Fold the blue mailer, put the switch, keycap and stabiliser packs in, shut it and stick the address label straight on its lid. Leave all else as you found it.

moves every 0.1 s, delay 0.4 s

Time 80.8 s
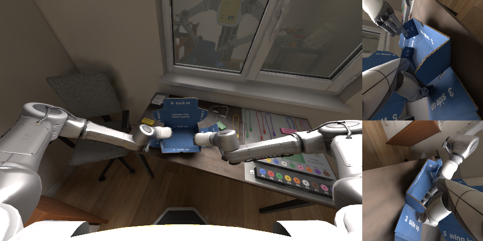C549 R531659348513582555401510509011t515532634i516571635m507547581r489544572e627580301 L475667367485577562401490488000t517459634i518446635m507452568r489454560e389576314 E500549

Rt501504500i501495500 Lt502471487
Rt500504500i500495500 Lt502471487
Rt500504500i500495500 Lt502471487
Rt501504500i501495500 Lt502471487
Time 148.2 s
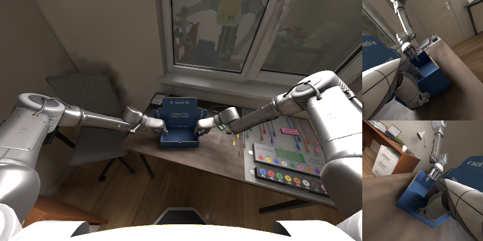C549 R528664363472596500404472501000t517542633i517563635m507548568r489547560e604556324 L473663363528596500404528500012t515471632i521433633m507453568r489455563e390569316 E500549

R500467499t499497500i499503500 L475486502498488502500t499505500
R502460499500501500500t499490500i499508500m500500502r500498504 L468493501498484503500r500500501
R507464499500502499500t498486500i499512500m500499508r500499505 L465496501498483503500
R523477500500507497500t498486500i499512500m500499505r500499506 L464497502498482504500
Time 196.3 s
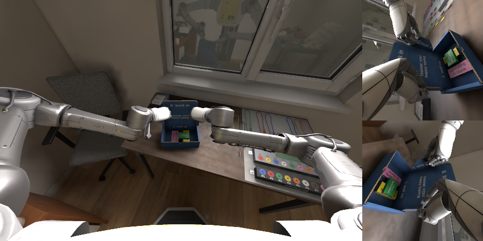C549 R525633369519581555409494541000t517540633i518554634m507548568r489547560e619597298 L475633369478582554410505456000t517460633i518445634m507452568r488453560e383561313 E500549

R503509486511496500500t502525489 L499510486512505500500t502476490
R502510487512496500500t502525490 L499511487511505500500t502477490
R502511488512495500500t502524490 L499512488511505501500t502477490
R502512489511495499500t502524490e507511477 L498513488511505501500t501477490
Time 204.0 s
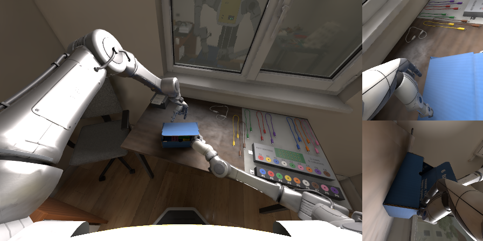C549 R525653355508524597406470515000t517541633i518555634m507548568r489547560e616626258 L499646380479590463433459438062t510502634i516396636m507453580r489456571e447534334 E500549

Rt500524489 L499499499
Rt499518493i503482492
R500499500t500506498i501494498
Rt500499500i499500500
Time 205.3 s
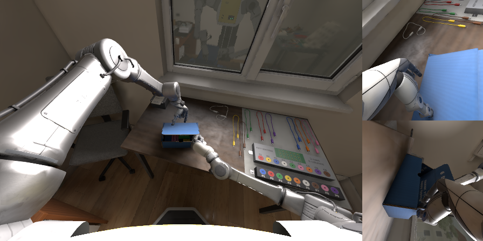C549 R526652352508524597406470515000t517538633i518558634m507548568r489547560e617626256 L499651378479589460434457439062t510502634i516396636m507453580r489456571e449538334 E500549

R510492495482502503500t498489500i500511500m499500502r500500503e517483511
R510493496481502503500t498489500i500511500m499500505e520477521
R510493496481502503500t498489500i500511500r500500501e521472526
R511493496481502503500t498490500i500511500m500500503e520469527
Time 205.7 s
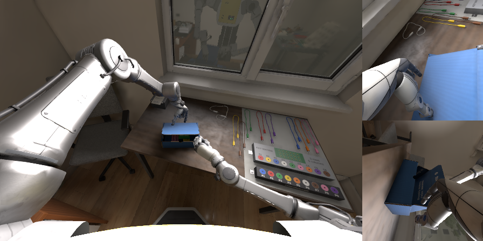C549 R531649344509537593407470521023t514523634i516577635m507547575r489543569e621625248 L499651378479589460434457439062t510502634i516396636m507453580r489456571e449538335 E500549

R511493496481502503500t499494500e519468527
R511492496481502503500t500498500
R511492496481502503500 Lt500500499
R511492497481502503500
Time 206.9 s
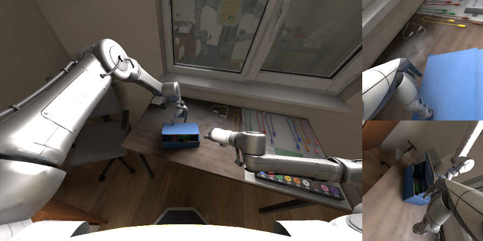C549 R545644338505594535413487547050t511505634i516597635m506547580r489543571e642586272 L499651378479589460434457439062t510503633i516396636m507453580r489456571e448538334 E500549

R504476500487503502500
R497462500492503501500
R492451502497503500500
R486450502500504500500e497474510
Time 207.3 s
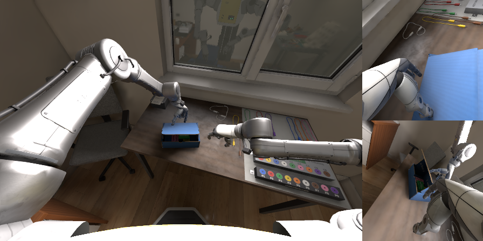C549 R550641337501600509414496552050t511505634i516597635m506547580r489543571e645570278 L499651378479589460434457439062t510503634i516396636m507453580r489456571e448538334 E500549

R479457502502506500500e493484515
R467475502504510500500e486511524
R454491501505514501500
R445501500507516502500
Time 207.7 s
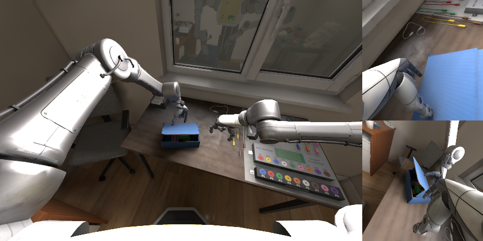C549 R549625337500600500417500556050t511505634i516597635m506547580r489543571e645556282 L499651378479589460434457439062t510503634i516396636m507453580r489456571e448538334 E500549

R443504500508517502500
R448508499507516501500
R455512497506515501500
R466519494504513501500
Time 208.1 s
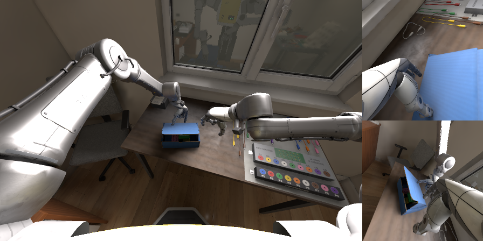C549 R537616338500600504425497566050t511505634i516597635m506547580r489543571e640558291 L499651378479589460434457439062t510502634i516396636m507453580r489456571e448538334 E500549

R477526491502511501500e469537506
R485527487503509501500
R490523485505507501500
R495514489504504501500 Lt500499501
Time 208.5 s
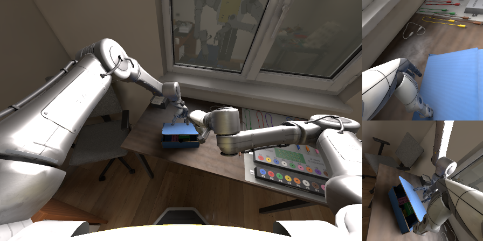C549 R516619339500599514442489581050t511505634i516597635m506547580r489543571e619581307 L499651378479589460434457439062t510503634i516396636m507453580r489456571e449538334 E500549

hold
R499500499
Ri500499501
hold
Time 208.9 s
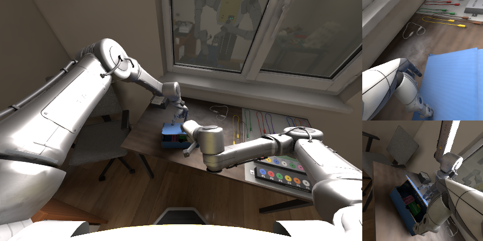C549 R509630334500598519455483588050t511505634i516597635m506547580r489543571e608596307 L499651378479589460434457439062t510502634i516396636m507453580r489456571e449538334 E500549

Lt500499500
Lt500499499
R499500498
Ri500498500
Ri501498500
hold
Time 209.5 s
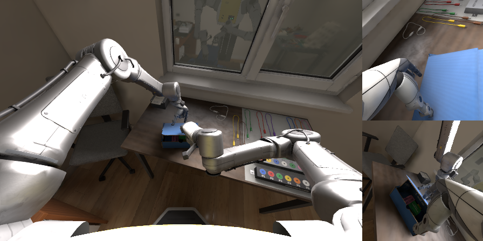C549 R508631334499598520455482588050t511505634i516597636m506547580r489543571e608598306 L499651378479589460434457439062t510502634i516396636m507453580r489456571e449538334 E500549

Lt500501500
R497503495500503500500 L499500498498500497500
R492509489499509501500 L498501498495501492500
R490516485497510502500 L497501497497501492500e476520501
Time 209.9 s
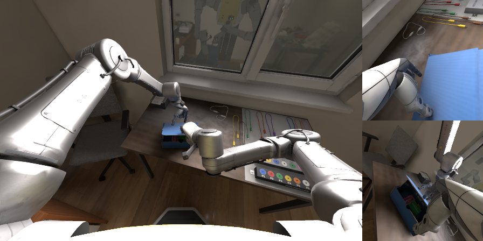C549 R508631334500598520455482588050t511505634i516596636m506547580r489543571e607598306 L499651378479589460434457439061t510502633i516396636m507453580r489456571e449538334 E500549

R491522485496505501500i500499499e489518492 L496501496504501495500
R495525486496501500500e496511491 L499501495510500498500
R497526487496500500500e498508490 L501500494513500500500
R498529490496500500500e500511490 L500503493514500500500
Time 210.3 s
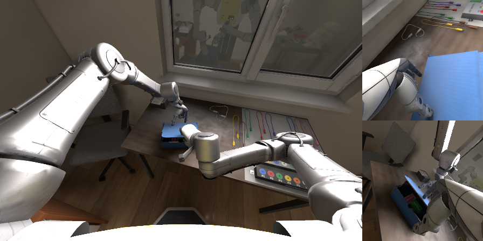C549 R506633331500598519463483591050t511505634i516596636m506547580r489543571e604602305 L499651378484589456431459441062t510503633i516396636m507453580r489456571e445541334 E500549

R498529493497500500500i500500501e501509490 L500503494515500500500
R499530495497500500500 L499504494515500500500
R499530496 L500503494515500500500
R500530497 L502502494513501499500
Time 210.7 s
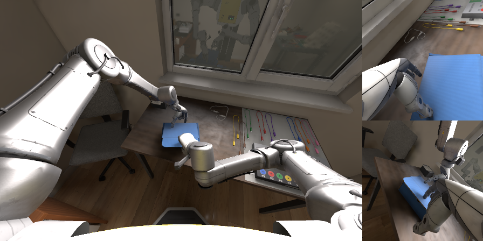C549 R505642326500599514465487593049t511505634i516596635m506547580r489543571e601609301 L499653376486593467429467437062t510503633i516396636m507453580r489456571e440539334 E500549

R500529498i501498500e501507492 L502501496511501499500e503498500
R500531499 L499503497508500501500t500498501e498502500
R500531501499500499500 L496504499
R500523501i501500501 Lt500498501
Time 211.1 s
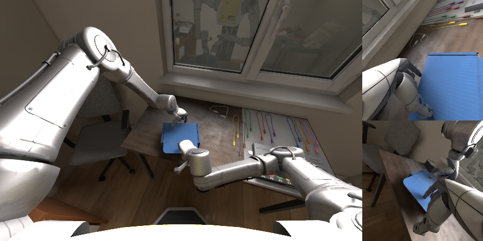C549 R504656324499599510465490593050t511505634i515598635m506547580r489543571e602613297 L499655375486599491429484431063t510503633i516396636m507453580r489456571e443532334 E500549

R501512501
Ri500504500
R500499501i499505499 Lt500497501i500503501m500500499
Ri499506499 Lt500492501i500508501m500500497r500500497
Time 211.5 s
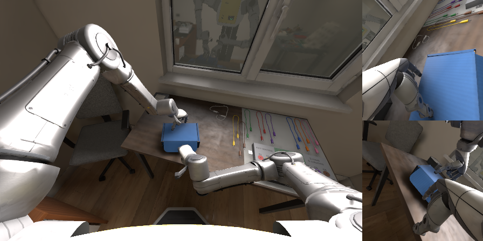C549 R504668324500599511465490593048t511505634i517592635m506547580r489543571e602617293 L499655376485599500429489430063t510503634i516396636m507453580r489456571e444531334 E500549

R500498502500500500500i499507499 L499500500496500499500t500492501i500509501m500500496
R501498504500498500500i499508499 L497499504490500499500t500489501i501511501r500500497
R501496506i499508499 L496497505486500499500t500492500i501509501m500500497r500500497
R501494506i498508499 L497496504485500499500t499497500i501506501m500500497r500500497
R500490506i498509499 L498496502485500499500t499509499i502495500m500500504r500500504
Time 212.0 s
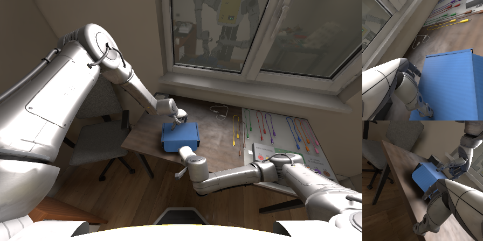C549 R504670324500599510465490593048t511505634i517592636m506547580r489543571e602618292 L499655375485599500429489430062t510503634i516396636m507453580r489456571e444531334 E500549

R500486508 L500496501485500499500
R500486508i498510499 L500496500487500499500t499507499i503497500
Ri498509498
R500495503i498509498 Li503505501
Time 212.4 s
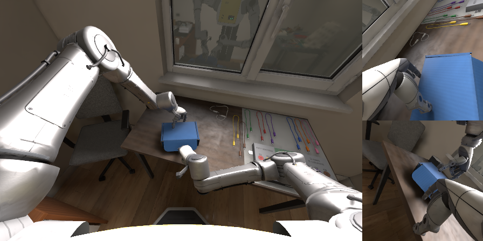C549 R505669325499600510463491592048t511505634i517593636m506547580r489543571e603616292 L498654377486598483430478432051t511493635i515399636m507453575r489456566e443532334 E500549

L500500497i503508502
Li503509502
Li503511503
R500499499500500500500 L500499499500500500500i503512503
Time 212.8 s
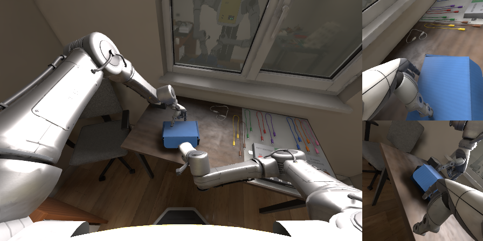C549 R505666327500600510463491592049t511505634i517596636m506547580r489543571e603615294 L498652378487594468430469436065t510502634i515388634m507453580r489456571e444535334 E500549

Li503512503
Li503511502
Ri498504499 Li502510502
hold
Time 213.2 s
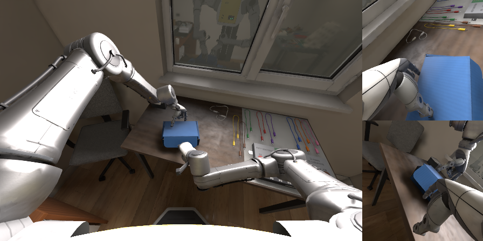C549 R505665327500600510463491592050t511505634i516597635m506547580r489543571e603615294 L498652378487594468430469436065t510502634i515389634m507453580r489456571e444535334 E500549

Ri498504500 Li501509502
Ri499504500 Li501509501
Ri499503500
R500494504i499503499 L499499497497501500500
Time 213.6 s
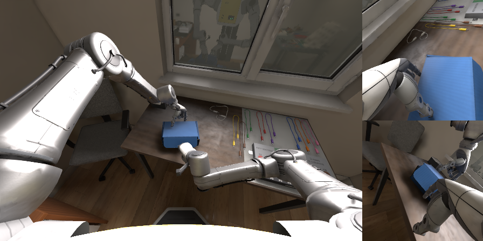C549 R505666326499600509462491592051t511505634i516599635m506547580r489543571e603615294 L498652378488594469430469435062t510502634i517395635m507453580r489456571e444535334 E500549

R500487510501501500500 L498499496491502500500i501506501e500514501
R501481515 L498499497488502499500i502505501e500521502
R501479515499501500500i499506499 L498499499488502499500i502505501e499526502
R500478514497501500500i499506499 L499498500489501500500
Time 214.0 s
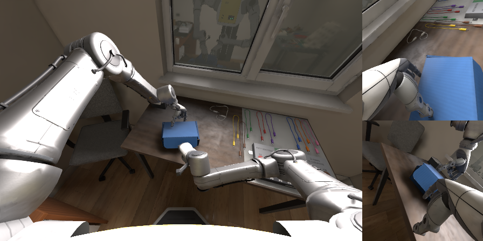C549 R505666326500600509462491592050t511505634i516597636m506547580r489543571e603615294 L498652378488594469430469435061t510503634i517398636m507453580r489456571e444535334 E500549

R499478513496501499500 L499498500491500500500i501505501e503522501
R500480514494501499500 L500497499493501500500i501504501
R500483514490500500500 Le500516501
R500485514488500500500 L499498498497500500500i501504501
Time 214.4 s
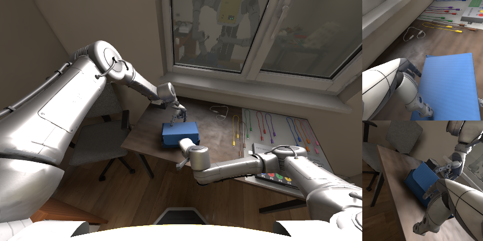C549 R505661330499600510463491592049t511505634i516596636m506547580r489543571e603612298 L498652378488590459429463440061t510503634i517397636m507453580r489456571e444541334 E500549

R499488514488500499500i500504499 Li501503501
R499491512491501499500
R499494507495501500500i500504499
Li500502500
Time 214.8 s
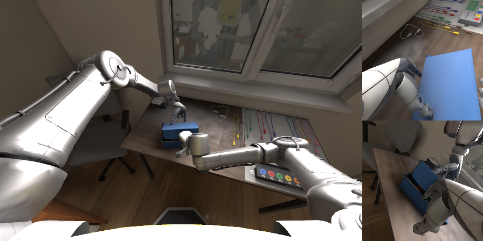C549 R505654335500600501463499593050t511505634i516597635m506547580r489543571e603605304 L498651378487585449429456445062t510503634i517397636m507453580r489456571e445546334 E500549

hold
Ri499503499 L500500497500500499500
R500498502500499500500 L499501497501500499500t500499499i501501500
R500498502500498500500 L496501496505500499500
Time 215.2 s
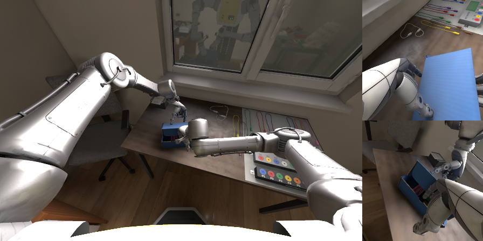C549 R505650340501599486463513592050t511505634i516597635m506547580r489543571e602600308 L497651379487584448429455445062t510503634i517397636m507453580r489456571e445547334 E500549

Ri500504500 L495502495507500499500t500498500i501500500e486496501
L496503494508500499500e484497500
R499498499501500500500 L497504493508500499500t501497501
R499498496504500500500 L498505493508500498500
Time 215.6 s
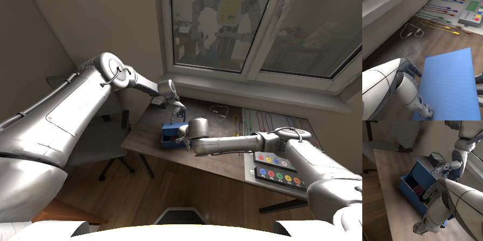C549 R504650340500599486463513592050t511505634i516596635m506547580r489543571e602600308 L497651379487584448429455446062t510504634i516397636m507453580r489456571e444547335 E500549

R498499493507500500500 L499505493508500498500i501500500
R495500490510500500500e497510495 L499504494507500499500t501495501
R491504487511500500500e494515493 L499504495i501499500
R488510485513500501500i500503499e490521489 L499503496502500498500t501495501
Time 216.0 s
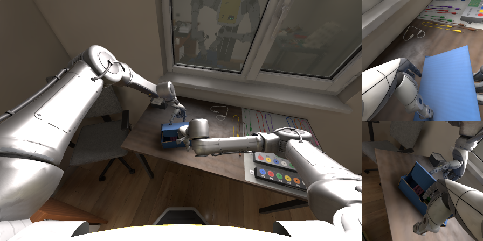C549 R505651339501599486461513591050t511505634i516597636m506547580r489543571e602600308 L497651379486590458429462441063t510504633i516397635m507453580r489456571e440543335 E500549

R485514486513500501500e487523487 Lt501495501
R485518491513500501500i500499500e486522488 Li501501501
R486519496512500501500i500498501e487519489 L499501497501500500500t501495501
R489517499512500501500i500498501e488516490 L499501497502500500500
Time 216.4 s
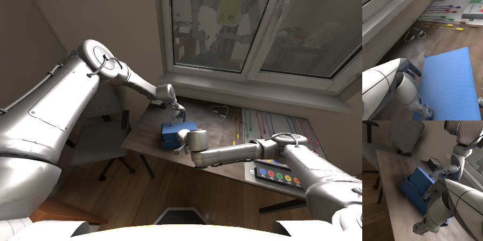C549 R502653336500600501461500592050t511505634i516598635m506547580r489543571e601604306 L497652378487593465429466438064t510504633i516395635m507453580r489456571e439540334 E500549

R492513501511500500500 L500502496505500500500t501495501
R496508501509500500500 L500503495507500500500i501502500
R499505500507500501500 L500503495510500500500
R500503499506500501500i500504499 L500503494511500500500i500503500
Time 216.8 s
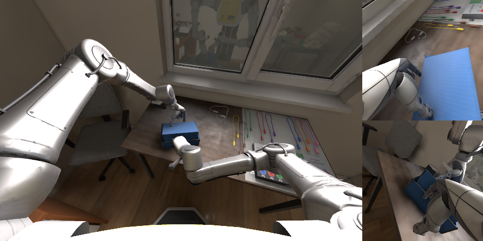C549 R497660334499598519461482590050t511505634i516596636m506547580r489543571e596613300 L497652378487593466429468437063t510503634i517394636m507453580r489456571e438539334 E500549

R500503499505500500500 L500503494512500500500
R500502499504500500500i500505499 L499504494512500500500i500503501
R500501500504500500500 L500504494512500500500
R500501500503500500500 L500504495511501500500
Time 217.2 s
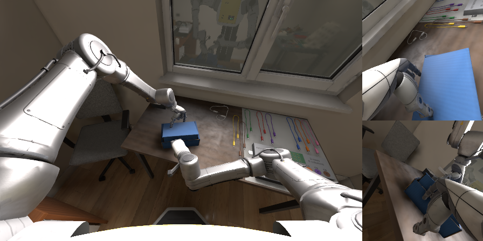C549 R495663334498595531462471588048t511505634i516594636m506547580r489543571e594618297 L497653377486596477429474434063t510503634i517395635m507453580r489456571e439536334 E500549

R499500500503500500500i500505499 L501505495510501499500e502502500
R499500500i500506499 L501506495509500499500e495508501
L499506496507499500500e491509501
Ri500507500 Le492508501
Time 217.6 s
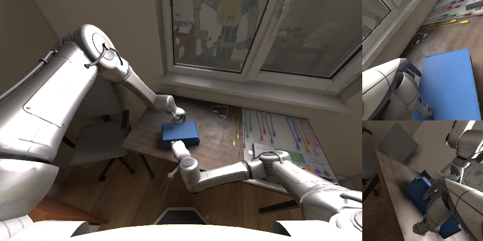C549 R495664334498593537461465585048t511505634i517594635m506547580r489543571e594619295 L497654376485599494429485431062t510502634i516395636m507453580r489456571e442531334 E500549

Ri500508500 L499504497502500499500
hold
Ri499508499 Li501502500
R500495497i499508499 L499498498
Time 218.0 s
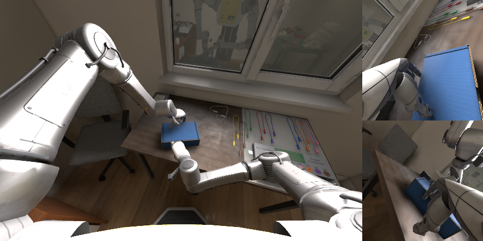C549 R495664334498592539461463585048t511505634i516594635m506547580r489543571e593620295 L497655376485599504429492430062t510503634i516396636m507453580r489456571e443530334 E500549

R502485488i499509499e503498501 L498485500
R509474483e509495501 L494477505503499497500e480490498
R519464484i500499500e519489501 L487478510506497494500t500502500i501500500e464499498
R521468490i501495501e521487501 L484487510507496494500t499504499i499499500e461510498
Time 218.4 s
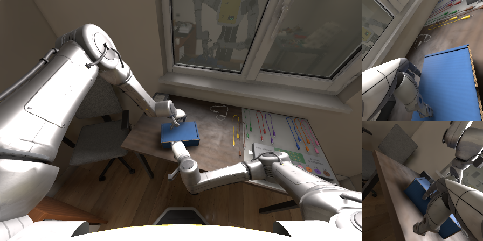C549 R495664334498592539461463585049t511505634i516595636m506547580r489543571e593620295 L496655376484599505429492430062t510502634i516395635m507453580r489456571e443531334 E500549

R512482496i501494501e512491502 L489495506i499498500e476510499
L496499502e492506500
Ri500498500 Le499502500
hold
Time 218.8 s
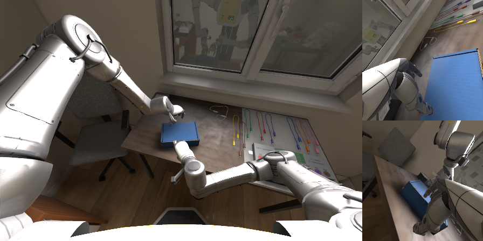C549 R500653329498592539461463585052t511505634i516601635m506547580r489543571e597618295 L493647379489599510431500428058t510499634i517397636m507453580r489456571e435527333 E500549

hold
R500499499
hold
L501500499
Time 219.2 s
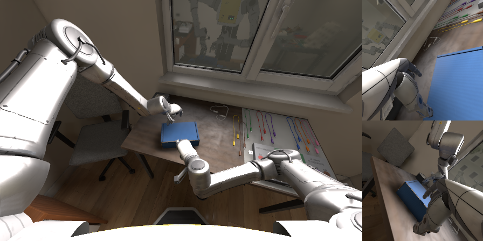C549 R502651328498592539461464585050t511505634i516597636m506547580r489543571e601616295 L492647380491599512432502427062t510502634i516395636m507453580r489456571e430529332 E500549

hold
R501499499
hold
hold
R511487500500498500500t500501500i500499500 L488498507506497495500t500498500i500501500e468519497
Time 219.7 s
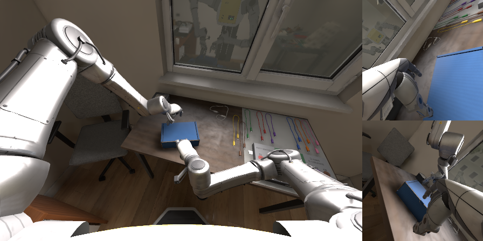C549 R502650328498592539461464585050t511505634i516596636m506547580r489543571e601616295 L492647380491599512432502427062t510502634i516395636m507453580r489456571e430529332 E500549

R521476503499496499500t501504500i500496500 L475498515511495491500t501494500i500504500e441538492
R519479511498491498500t501508500i500492500 L466498520514493489500t501491500i500507500e433548486
R513489519497487497500t502510500i500490500 L465498520514493488500t502490501i500509500
R512496524495484497500t502511500i500489500 L466498520514492488500t502490501i500510500
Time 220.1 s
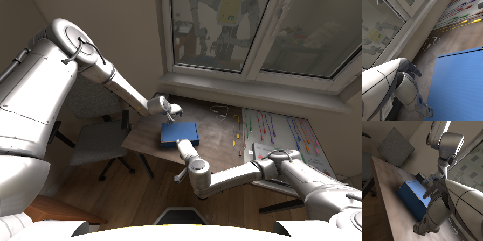C549 R503650328498592539461464585050t511505634i516596636m506547580r489543571e601616295 L492647380491599512432502427062t510502634i516395636m507453580r489456571e430529332 E500549

R511499526494483497500t502510500i500489500 L467499520514492489500t502489500i500511500
R511498528495482496500t501508500i500495500e521453516 L468498520514493489500t501491500i500511500e466543478
R511498528495482496500t501506500i500495500e516453516 L468498520515493488500t501492500i500511500e472541478
R510498527495482497500t499499500i500495499e511454515 L467498520515493488500t500496500i500502500e478539479
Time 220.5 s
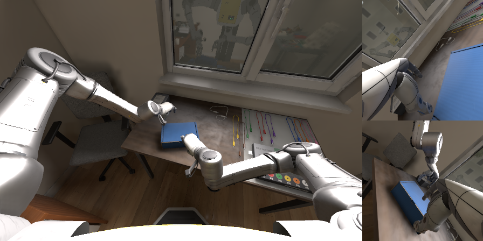C549 R510644333496593536451467580039t512513634i516589636m506547580r489543571e613604298 L481647388503596528440524424050t511494634i516403636m507453580r489456571e406546327 E500549

R510498527495483497500t500509498i501484497m500500498r500500498 L467498520514493489500t500495499i501507499m500500499r500500499e484536481
R510499528494483497500t500500501i500499500m500500501r500500501 L468499520514493489500t499503500i500502500m500500501r500500501e491532485
R510499528494482496500t500503500i500499500m500500501r500500501 L469499519514492489500t500501500i500504500m500500501e497529489
R510498528495482496500t499498501i499507502 L469499519514492489500t500498500r500500501e501526492
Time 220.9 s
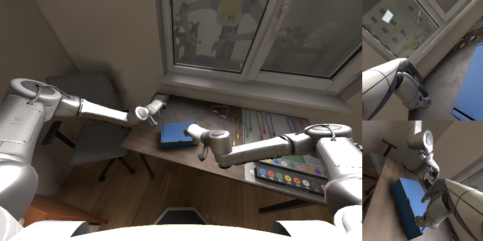C549 R514643342494596529432475569024t514523634i516580636m507547580r489543571e621585303 L470645397512589545452544424033t513483634i516415636m507453580r489456571e391561318 E500549

R509498527495483497500i499503501 L472499518513493490500t501491499i501508499m500500499r500500499e505524495
R509498526494483497500t500499500 L483499511509496493500t502481497i502518496m500500496r500500497e506516498
R509498526494483496500 L494499503t500499500i499499500m499500500r500500499
R510498528495483496500 Li499493501m500500501r500500501
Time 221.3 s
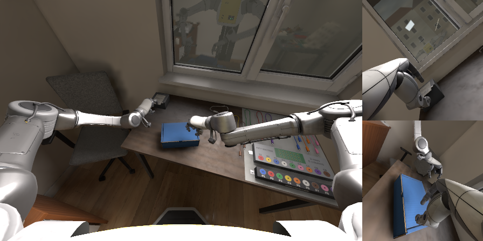C549 R518644355493598518414485549018t514526634i517573635m507546580r489543571e622566310 L456644407520574565471568432028t513481634i516421636m507453580r489456572e386573311 E500549

R510498528496483496500 Lm500500502
R510496529496483496500
R509497525495484496500e445492517
R506498514496489497500e468504510
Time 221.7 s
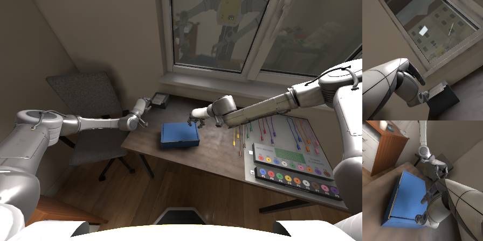C549 R522643366494599509404492526019t514525634i516576636m507547580r489543572e609542321 L448644413522563575482578440009t516468633i518433634m507453578r489456570e386579309 E500549

R503501503498496498500
hold
hold
hold
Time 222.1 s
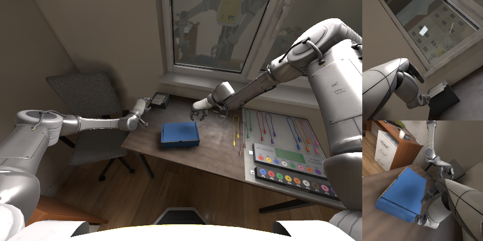C549 R526642378498600502400498502020t514525634i516576636m507547580r489543572e585529330 L448644413522563575482578440022t514476634i517423635m507453580r489456571e387579309 E500549

hold
R501500498
R501500497
hold
